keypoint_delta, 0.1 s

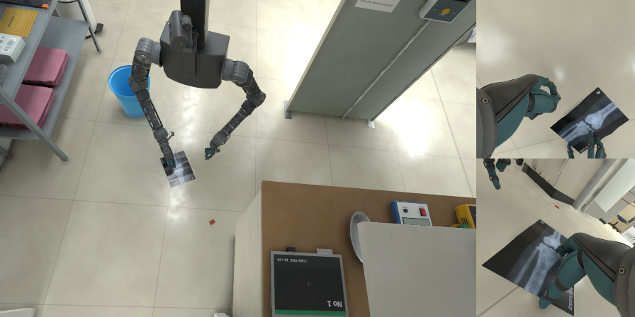R -200 1891 824, 6 99 -12, 42 -14 -90, 96, tips 14 -11 123, 21 103 125, 4 102 126, -12 104 122. L 13 1798 840, -84 50 -22, -48 -87 -14, 0, tips 33 -78 94, 29 -110 121, 6 -40 64, -10 -37 59. Base. Camera 1910, 13 90 42, 99 -15 0

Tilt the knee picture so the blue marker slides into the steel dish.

R505501493506499488495501511t501504502i500500500m500500500r500500500 L500500500t499500500i499500500m500500500r500500500 B500500500
